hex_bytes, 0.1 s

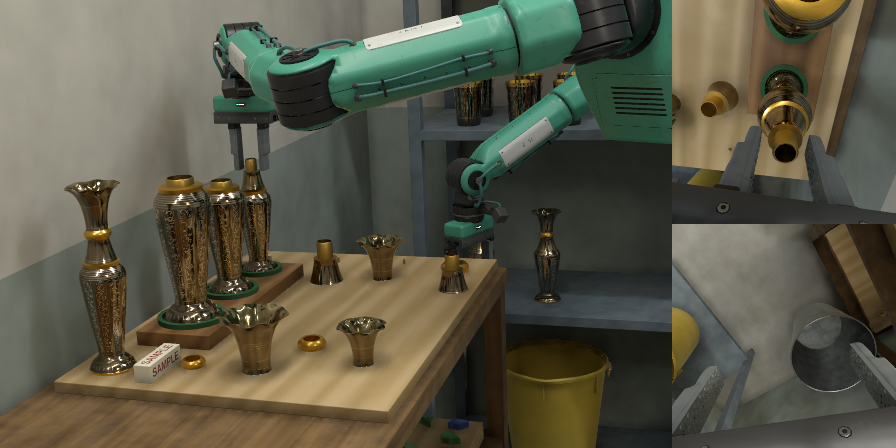R 240 647 2119, 0 100 0, -67 0 -74, 110. L -169 334 1845, 0 100 0, -93 0 37, 38. Base. Camera 1394, -1 24 97, 100 6 0

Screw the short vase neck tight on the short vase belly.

8008008008008008000008008008008027FD582A73800800800
